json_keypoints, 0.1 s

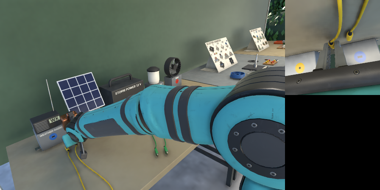R 853 -137 27, 70 -21 -68, 30 95 1, 11. Camera 216 217 500, 52 -76 -39, -84 -53 -9
{"arm": {"points": [769.4, -111.2, 109.2, 848.4, -151.4, 26.9, 857.6, -122.3, 27.1]}}

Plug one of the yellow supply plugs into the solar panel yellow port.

{"arm": {"points": [763.9, -137.7, 148.9, 844.6, -172.9, 66.7, 850.6, -153.8, 66.8]}}
